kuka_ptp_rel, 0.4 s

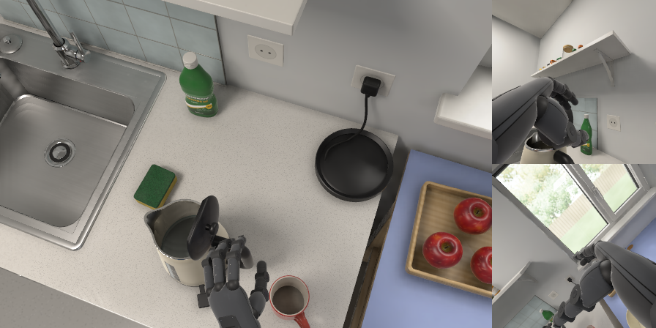R joints 68 35 -29 122 -107 59 -79, 438 -38 565, -11 98 -16, 99 10 -1, 96, tips 17 -13 122, 29 106 124, 6 107 125, -18 107 121. L joints 6 11 -23 128 -92 -101 87, 386 376 287, 54 75 -39, 35 -62 -71, 51, tips 17 -13 123, 27 -80 125, 6 -81 125, -16 -82 121. Torso joints 505. Camera 348 194 1114, 12 38 -92, 91 -41 -5

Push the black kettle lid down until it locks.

L: PTP_REL {A1 -5.70, A2 1.01, A3 5.14, A4 5.04, A5 1.70, A6 1.13, A7 3.21}
